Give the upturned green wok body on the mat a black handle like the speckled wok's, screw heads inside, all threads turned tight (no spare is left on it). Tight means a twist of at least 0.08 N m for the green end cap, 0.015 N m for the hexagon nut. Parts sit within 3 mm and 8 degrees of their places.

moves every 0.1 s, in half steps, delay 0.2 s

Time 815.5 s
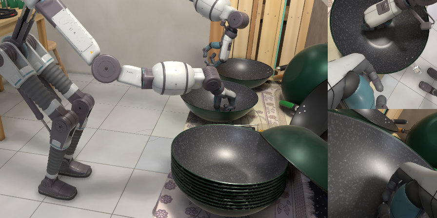C528 R575699619502600502583497555000t524546633i527571635m508554592e445629582 L555649672423550540469416545002t524458633i527426636m509446593e509563732

Rt500499500i500499500
Rt501501498i501498498m500500499
Rt501503498i501497498m501500496
Rt500503498
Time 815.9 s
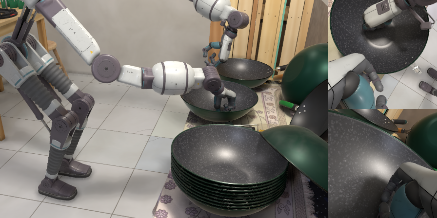C528 R576699619502600502583497555000t524547634i527569636m508554592e445629582 L555649672423550540469416545002t524458633i527426636m509446593e509563732

Rt500504499m500500496
Ri500497499m500500496
Rm500500496
Rm500500496
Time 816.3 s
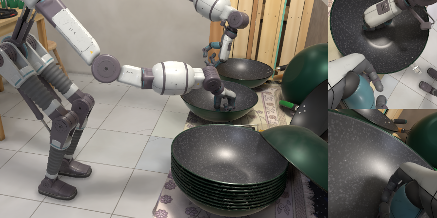C528 R575699619502600502583497555000t524547633i528569635m509554588e445629582 L555649672423550540469416545002t524458633i527426636m509446593e509563732

hold
R502500500m500500496
R502498500
R500492500
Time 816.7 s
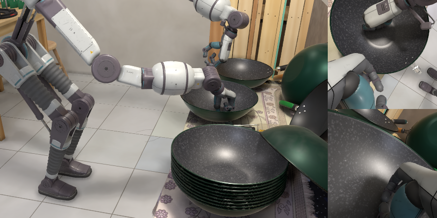C528 R575699619502600502583497555000t524547633i527569635m509554583e445629582 L555649672423550540469416545002t524458633i527426636m509446593e509563732

R500488500t501504498i501496498m500501498
R500490500t501503499
Rt500502499i500498499m500501500
Rm500500503
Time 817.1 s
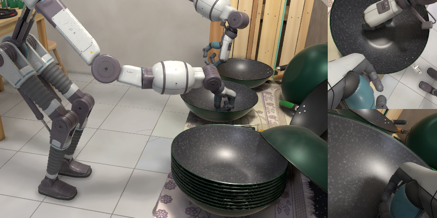C528 R576698619502600502583497555000t524547633i527569635m509555580e445629581 L555649672423550540469416545002t524458633i527426636m509446593e509563732

Rt500502499m500499504
R500498500m500499504
R486474501495498495500
R465442499490498490500
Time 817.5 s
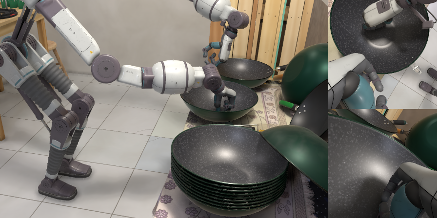C528 R576697619502600502583497555000t524547633i527569635m509555583e445629581 L555649672423550540469416545002t524458633i527426636m509446593e509563732

R440428498485498485500e430536445
R422432495480496480500e418536435
R412440497477494478500t501503499i501497499e413534440
R412440497477494478500t501503498m500501499
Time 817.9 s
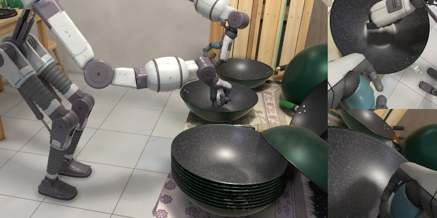C528 R567685618512599492582495557000t524547633i527569635m509554584e431636570 L555649672423550540469416545002t524458633i527426636m509446593e509563732

R413440495477494478500i501496498m500501498
R413442495475494478500t500504498m500501497
R416450498475496476500m500500497
R421462502475496476500m500500497
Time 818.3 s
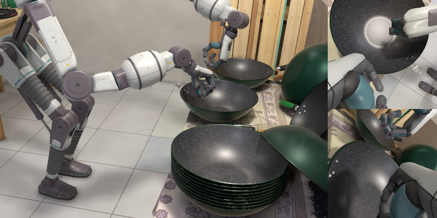C528 R549671616530593476578491562000t524547633i528569636m509555583e413641561 L555649672423550540469416545002t524458633i527426636m509446593e509563732

R429484504473494477500t501504498
R438500506473494475500
R441510510473496475500
R441512512472496473500
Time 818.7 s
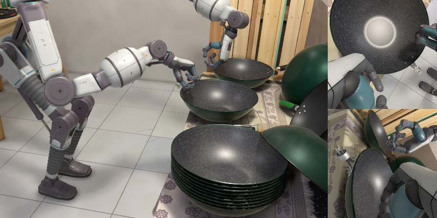C528 R533664616546579461574489566000t524547633i528569636m509555580e396645557 L555649672423550540469416545002t524458633i527426636m509446593e509563732

R441514512472494473500
R441514510470494473500
R443512509470496473500
R443514511472496473500e419510514
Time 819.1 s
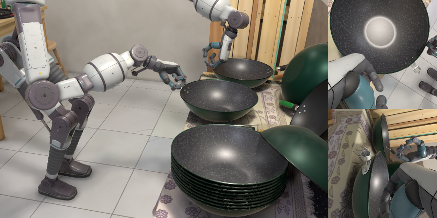C528 R521665618562560449569489571000t524547633i528569635m509555580e379649559 L555649672423550539469416545002t524458633i527426636m509446593e509563732

R447520513472494473500e422506516
R453526511472494473500e424506525
R466538515472494473500e434510538
R479554518472494473500e452512544
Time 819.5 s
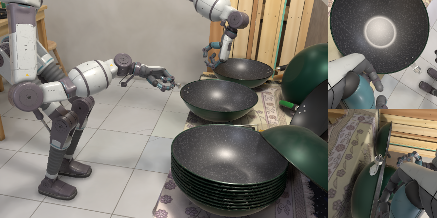C528 R510667619573535442565491576000t524547633i528569635m509555580e362651563 L555649672423550540469416545002t524458633i527426636m509446593e509563732

R488564521472496473500e475510538 L492510479502500498500
R492566520473496475500e502506518 L482520451505498495500
R498562523473494475500 L472528430507496493500
R507552527472494473500m500501499 L471530426506496491500
